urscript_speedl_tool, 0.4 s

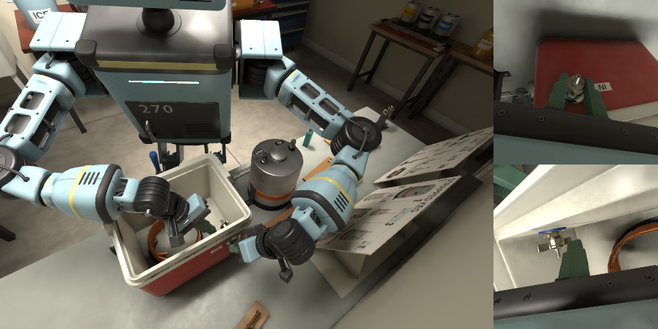R -63 642 301, 58 81 2, -72 53 -44, 0. L 14 643 257, -52 81 27, -79 -33 -52, 25. Base. Camera 1542, 4 76 65, 100 -6 0

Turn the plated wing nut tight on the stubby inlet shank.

speedl(in_tool([0.023, -0.109, -0.068, -0.26, 0.02, -0.08]), a=5) # right
rq_move(255) # right
speedl(in_tool([0.000, 0.000, 0.000, 0.00, 0.00, 0.00]), a=5) # left
rq_move(255) # left
set_base([0.000, 0.000, 0.000])
